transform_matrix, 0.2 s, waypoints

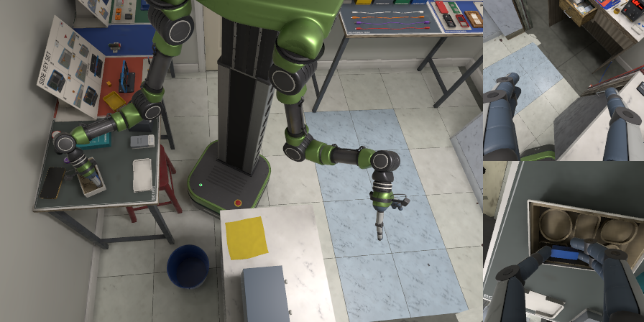R 551 -393 29, 0 2 -100, -36 -93 -2, 33, tips 0 -26 145, 12 19 145, -12 28 146. L 252 739 247, 20 61 -77, 97 -23 7, 126, tips 0 75 145, 12 -74 147, -12 -74 147. Base. Camera 818 345 1332, -44 -15 -89, -44 90 6
right matrix: 0.932 -0.363 0.001 0.551 -0.363 -0.932 0.022 -0.393 -0.007 -0.021 -1.000 0.029; gripper: 0.033; thumb: 0.000 -0.026 0.145; index: 0.012 0.019 0.145; middle: -0.012 0.028 0.146
left matrix: 0.131 0.971 0.199 0.252 0.759 -0.227 0.610 0.739 0.638 0.071 -0.767 0.247; gripper: 0.126; thumb: 0.000 0.075 0.145; index: 0.012 -0.074 0.147; middle: -0.012 -0.074 0.147
base: 0.000 0.000 0.000

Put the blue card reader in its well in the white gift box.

right matrix: 0.932 -0.347 0.102 0.550 -0.361 -0.892 0.273 -0.394 -0.004 -0.291 -0.957 0.035; gripper: 0.037; thumb: 0.000 -0.029 0.145; index: 0.012 0.022 0.145; middle: -0.012 0.031 0.146
left matrix: 0.131 0.971 0.198 0.252 0.759 -0.227 0.610 0.739 0.638 0.070 -0.767 0.247
base: 0.000 0.000 0.001
